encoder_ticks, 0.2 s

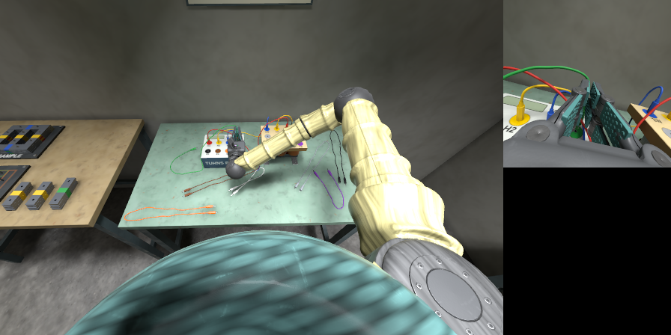R joints 85 32 54 109 -14 98 125, 815 -145 170, 97 -25 -1, -25 -97 -1, 5. Torso joints 789. Base. Head -16 53. Camera 121 -21 809, 58 -17 -80, -28 -96 0
3014,2410,2661,3291,1892,3160,3473,5,789,0,0,2048,1866,2651

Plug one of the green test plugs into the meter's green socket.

3007,2407,2662,3282,1888,3158,3481,0,789,0,0,2048,1867,2650
